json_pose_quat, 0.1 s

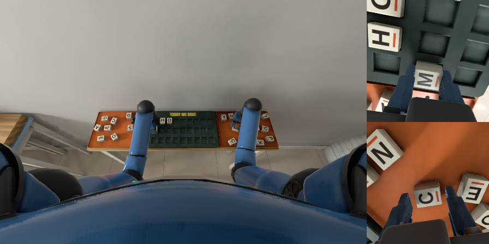R 479 -329 38, 0 0 -100, -33 -94 0, 50. L 461 172 46, 0 0 -100, -100 -1 0, 37. Base. Head 0 62. Camera 95 0 821, 47 0 -88, 0 -100 0
{"right": {"position": [0.479, -0.329, 0.038], "rotation": [0.001, -0.986, 0.167, 0.000], "gripper": 0.050}, "left": {"position": [0.461, 0.172, 0.046], "rotation": [0.000, 0.709, -0.705, -0.001], "gripper": 0.037}, "base": [0.000, 0.000, 0.000], "head": [-0.001, 1.082]}

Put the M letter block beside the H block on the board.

{"right": {"position": [0.479, -0.329, 0.030], "rotation": [0.001, -0.986, 0.167, -0.001]}, "left": {"position": [0.461, 0.172, 0.038], "rotation": [0.000, 0.709, -0.705, 0.000], "gripper": 0.027}}
